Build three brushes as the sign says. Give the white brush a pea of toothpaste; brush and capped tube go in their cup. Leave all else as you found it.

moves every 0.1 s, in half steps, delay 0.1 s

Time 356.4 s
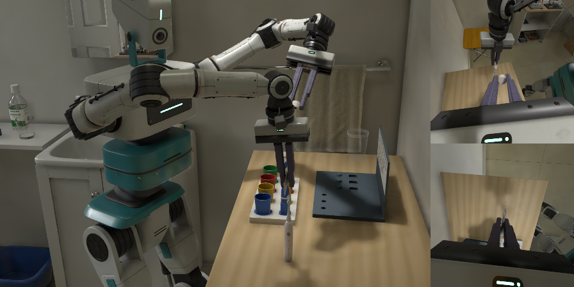C520 R539639553514599508405511529010e458568535 L549600590464572440408482534022e545567698

R508446586562522480500e454518450
R508446583562520483500e459528453
R507454566553514488500
R504466547540510492500
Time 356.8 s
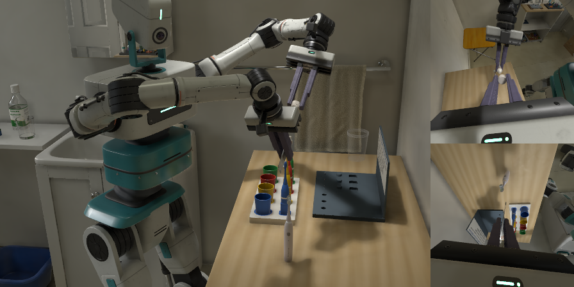C520 R541628571532583546413507548010e447571524 L549600590464572440408482534022e545566698

R503476531524506495500
R502486517514504498500
R499496508507502499500
R500500503
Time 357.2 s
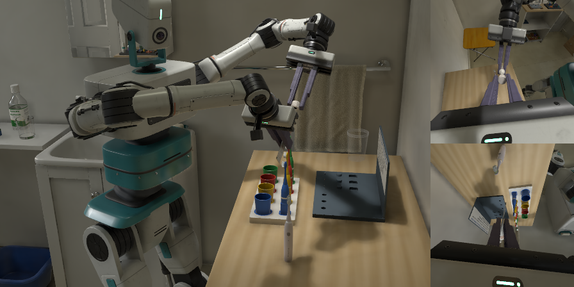C520 R541623577537573558415501553010e444576520 L549601590464572440408482534022e545566698

R501498502
hold
hold
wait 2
L492518488
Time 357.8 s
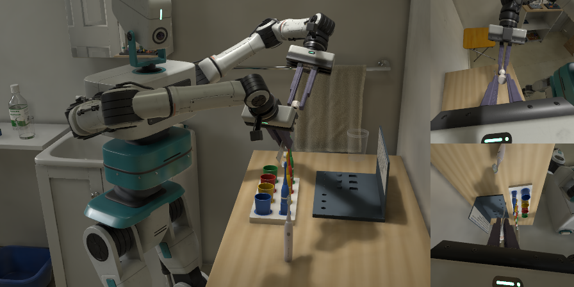C520 R541623577537572558415501553010e444576520 L549601589464572440408482534022e545566698

L485534476
L484536472
L486528475
L491516487
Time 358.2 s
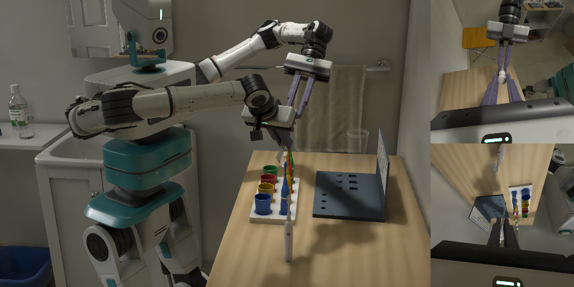C520 R542623577537572558415501553010e444576520 L546606585464572441408482534022e546567696

L498506494
hold
hold
hold
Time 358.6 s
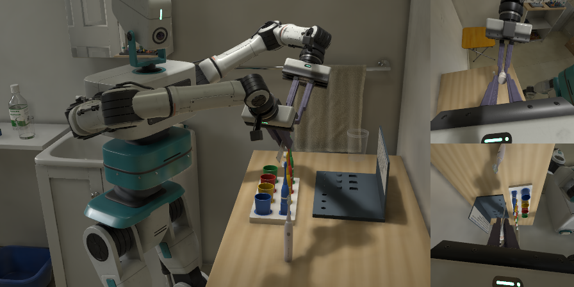C520 R542623577537572558415501553010e444576520 L545609583464572440408482534022e546568694

L497502500
L496504495
L496506493
L495508491
L495508494
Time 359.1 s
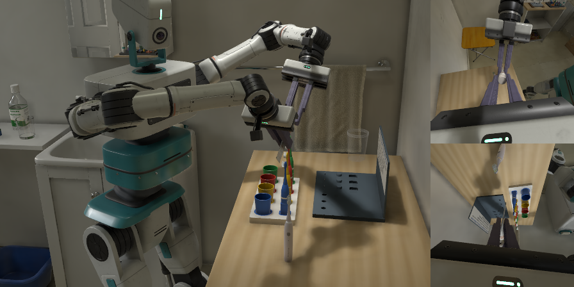C520 R541623577537572558415501553010e444576520 L545609582464572440408482534022e546568694

L496508495
L498508494
L498508494
L498506494
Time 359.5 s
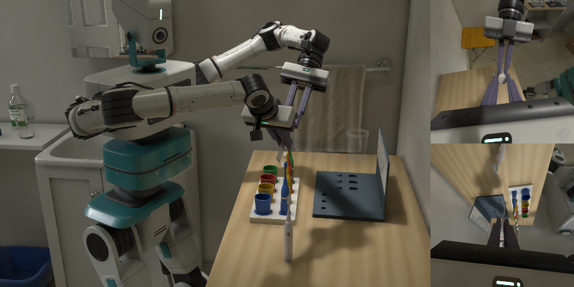C520 R541623577537572558415501553010e444576520 L544611581464572440408482534022e546568693

hold
L497502497
R500500500 L500500500
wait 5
L500500500485534473500
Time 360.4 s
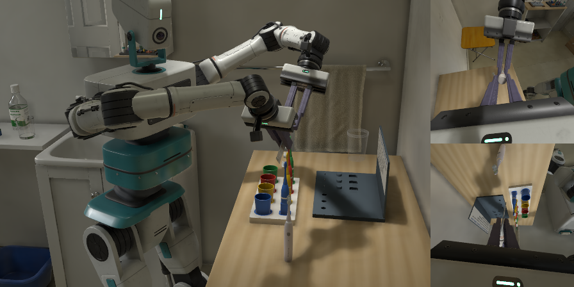C520 R541623577537572558415501553010e444576519 L544612580464572440408482534022e547568693

L500500500467566447500
L500500500462574438500
L500500500462574438500
L499500498460576439500
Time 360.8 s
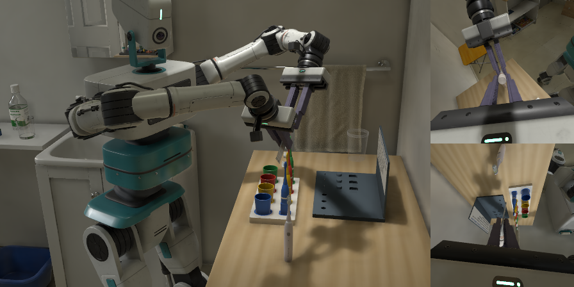C520 R541623577537572558415501553010e444576519 L544612580464572441428519567022e548572692

L500500500460576439500
L500500500462574438500
L500500500461576436500e506516498
L500500500459576438500
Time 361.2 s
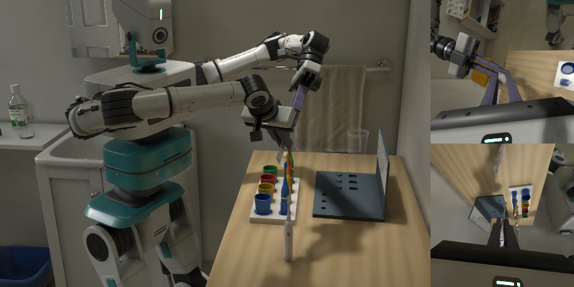C520 R541623577537572558415501553010e444576519 L543612580464572441493561579022e550578692

L500500500460576439500
L500500500462576438500
L499500498462574438500
L499500498460574439500
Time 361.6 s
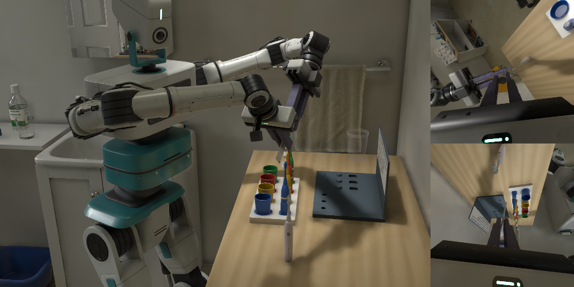C520 R541623577537572558415501553009e444576519 L543612581463572441563566542022e552582691

L500500500460576439500
L500500500461576436500e503514497
L500500500461576436500
L499498498462576438500
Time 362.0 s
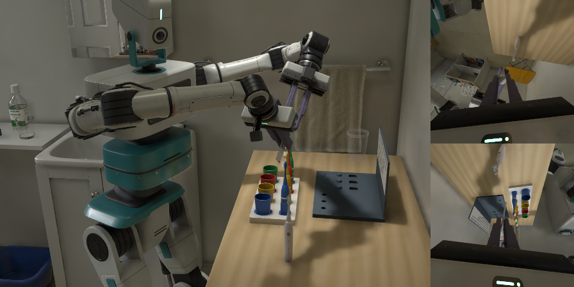C520 R541623577537572558415501553009e444576519 L543612580464572441593530479022e553587690

L499500498462576438500
L499500498460576439500
L500500500460576439500
L500500500462576438500e502510496
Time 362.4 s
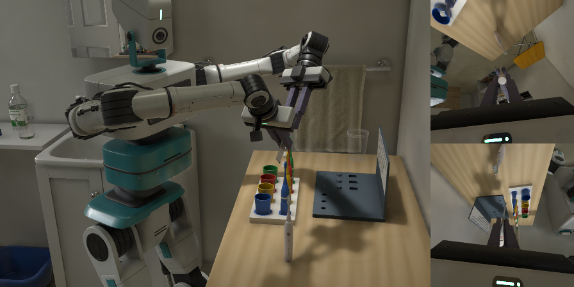C520 R541623577537572558415501553009e444576519 L543612580464572441566475429022e554591689

L499500498462576438500
L499500498462576438500
L500500500460576439500
L500500500460576439500
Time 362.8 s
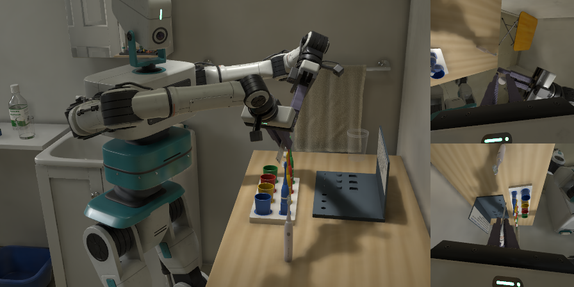C520 R541623577537572558415501553009e444576519 L543612580464572441498436423022e554594687

L500500500463572439512
L500500500476548460500
L499500498490520485500
L500500500
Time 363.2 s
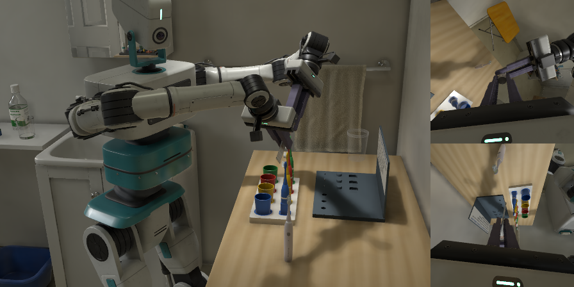C520 R541623577537572558415501553009e444576519 L543612580464572441440433456022e555598686

L498500501500500500500
hold
L500500500
hold
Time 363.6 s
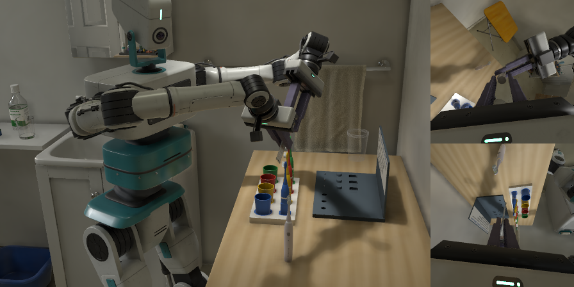C520 R541623577537572558415501553009e444576519 L543612580463572441438434458034e555598686

hold
L500500500515470524500
L500500500532440549500e498484510
L500500500535428559500
L502500499537428561500
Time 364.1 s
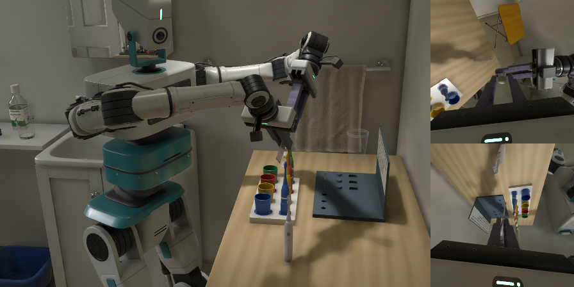C520 R541623577537572558415501553009e444576519 L543612580464572441470431434034e555596687

L500500500537428561500
L500500500537428558500
L500498500535428559500e496478511
L500500500537428561500
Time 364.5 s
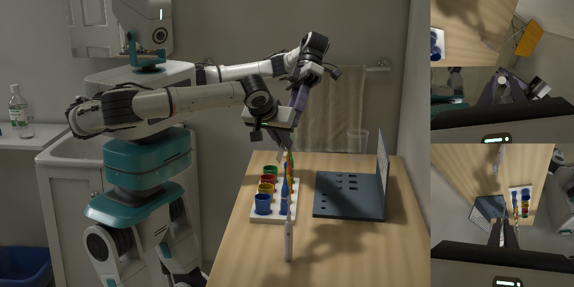C520 R541623577537572558415501553009e444576519 L543612580464572441540455420034e554593688

L500500500537428561500
L500500500537428558500
L500500500537428558500
L500500500535428559500
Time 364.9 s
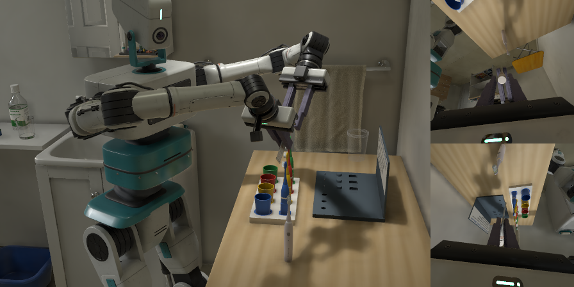C520 R541623577537572558415501553009e444576519 L543612580464572441587505452034e553589689

L500500500537428561500
L500500500537428561500
L500498500537428558500e494476508
L498500501534432555478
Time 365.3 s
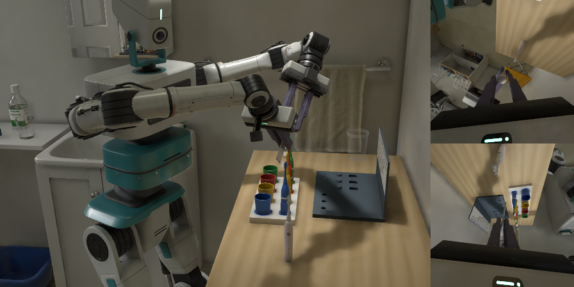C520 R541623577537572558415501553009e444576519 L543612580463572441585552510034e553586690

L500500500523454536500
L501500502510480515500
L500500500
hold
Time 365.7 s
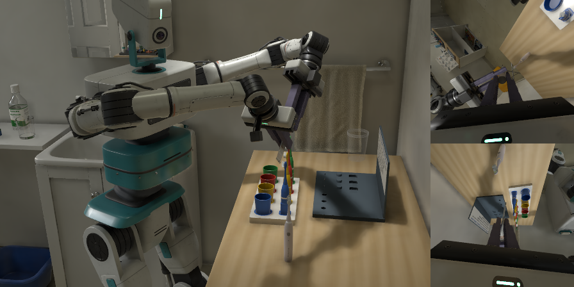C520 R541623577537572558415501553009e444576519 L543612580464572441564565540022e552582691

hold
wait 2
L500500500485532476500
L500500500470562450500
L500500500462572441500
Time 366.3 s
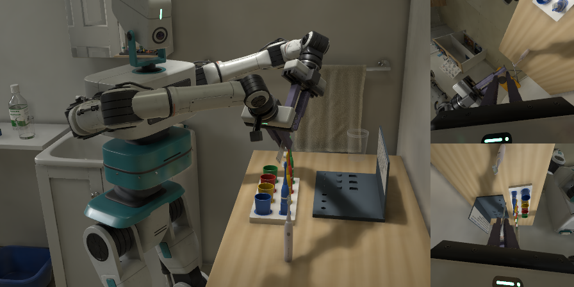C520 R541623577537572558415501553009e444576519 L543612580464572441578558523022e552583691

L500500500462574441500
L500500500463574439500e503514495
L500500500463572439500
L500500500463572439500
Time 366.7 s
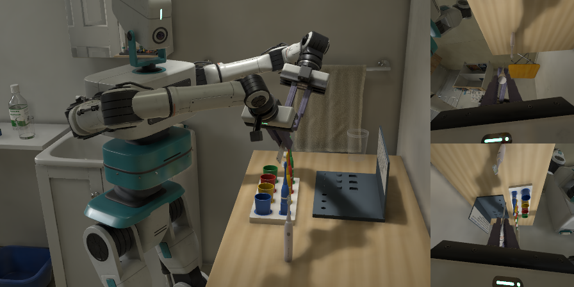C520 R541623577537572558415501553009e444576519 L543612580464572441591515462022e553587690

L500500500463574439500
L500500500463574439500
L500500500462574441500
L500500500462574441500e502512496
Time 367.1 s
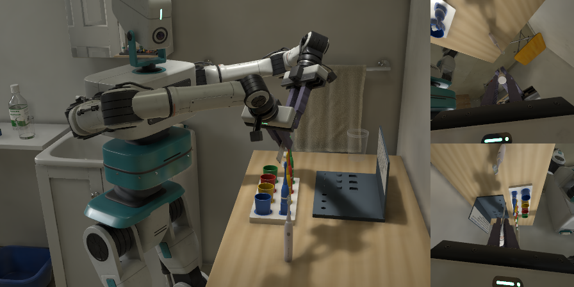C520 R541623577537572558415501553009e444576519 L543612580464572441552463423022e554592689

L500500500465572441500
L500500500467566444500
L500500500468560451500
L500500500475552458500
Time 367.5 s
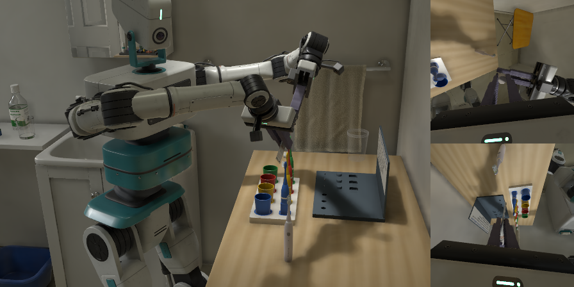C520 R541623577537572558415501553010e444576519 L543612580464572441487433427022e554594687

L500500500478542466500
L499500498481534472500
L499500498485528476500
L499500498493516485500
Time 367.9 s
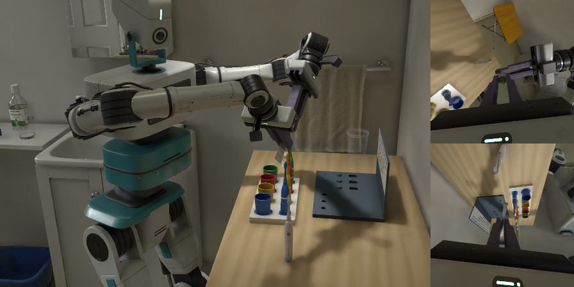C520 R541623577538572558415501553011e443576519 L543612580464572440451431447023e555597687

hold
hold
L500500500
L500500500499502498510
L500500500499502498509
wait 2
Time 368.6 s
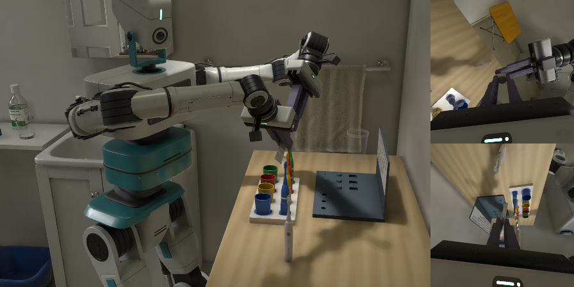C520 R542623577538572558415502553011e443576519 L543612580464572441446432450022e555597686

hold
hold
L500500500500498500500
L502500499497488500500
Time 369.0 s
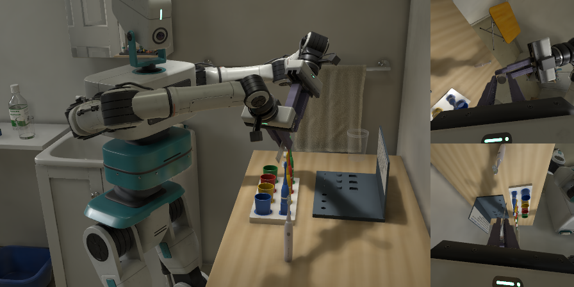C520 R541623577537572558415501553010e444576519 L543612580464572441446432451031e555597686

L503498497494474500500
L504498499496468498500
L504498499496468498500e495490534
L504500499497474500500
